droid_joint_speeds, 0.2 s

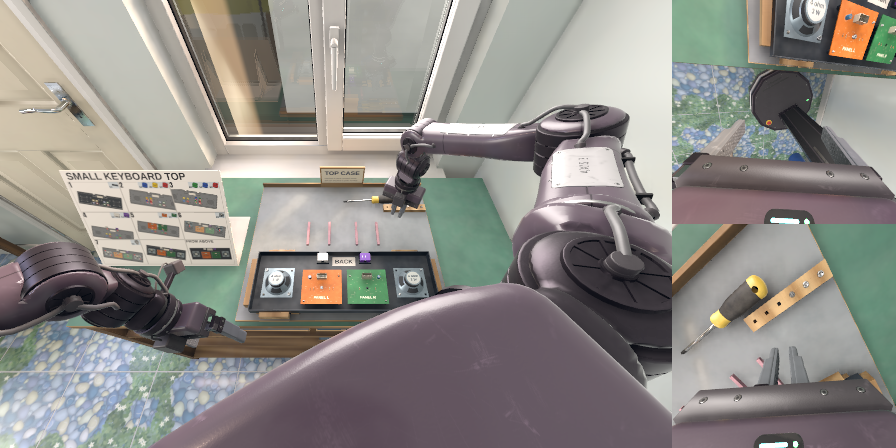R joints 76 66 -106 77 -61 1 -19, 455 -464 73, -1 1 -100, -86 -51 0, 14. L joints 100 47 -121 120 -57 13 131, 330 122 175, -26 -25 -93, -46 -82 35, 110. Torso joints 773. Base. Head -30 55. Camera 118 -38 732, 49 -29 -82, -50 -87 0

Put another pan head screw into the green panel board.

[0.19, -0.24, -0.47, -0.77, 0.21, 0.50, -1.54, 0.88, -0.01, 0.00, 0.00, 0.00, 0.01, -0.01, -0.01, 0.00, 0.003, 0.000, 0.000, 0.00, 0.00, 0.00]
